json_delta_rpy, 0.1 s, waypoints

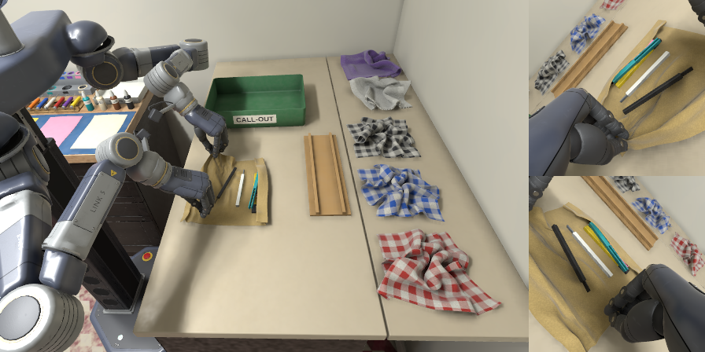R 386 -127 52, 0 0 -100, 97 25 0, 0, tips 13 46 122, 23 51 126, 2 49 125, -13 51 122, -28 53 109. L 392 72 51, 0 1 -100, -96 26 0, 0, tips 14 -40 125, 21 -51 126, 2 -50 125, -13 -47 122, -28 -49 109. Base. Camera 602 -637 641, -7 71 -70, 100 4 -7

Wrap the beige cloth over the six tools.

{"right": {"position": {"x": -0.3, "y": 0.4, "z": -1.0}, "rotation": {"roll": -0.1, "pitch": -0.1, "yaw": 0.4}, "grip": 0.18, "thumb": {"thumb_x": -0.1, "thumb_y": -23.2, "thumb_z": 2.0}, "index": {"index_x": 1.5, "index_y": 17.9, "index_z": 2.0}, "middle": {"middle_x": -1.6, "middle_y": 20.8, "middle_z": 3.1}, "ring": {"ring_x": 0.0, "ring_y": 17.6, "ring_z": 1.0}, "little": {"little_x": -1.5, "little_y": 16.6, "little_z": 1.5}}, "left": {"position": {"x": -0.5, "y": -0.4, "z": -0.7}, "rotation": {"roll": -0.5, "pitch": -0.1, "yaw": 0.0}, "thumb": {"thumb_x": 7.2, "thumb_y": -40.5, "thumb_z": -23.3}, "index": {"index_x": -3.5, "index_y": 24.2, "index_z": -12.1}, "middle": {"middle_x": 2.9, "middle_y": 10.0, "middle_z": -5.5}, "ring": {"ring_x": 0.0, "ring_y": -0.8, "ring_z": 0.0}, "little": {"little_x": 0.1, "little_y": -0.2, "little_z": 0.0}}, "base": {"forward": 0.0, "left": 0.2, "turn_left": 0.0}}
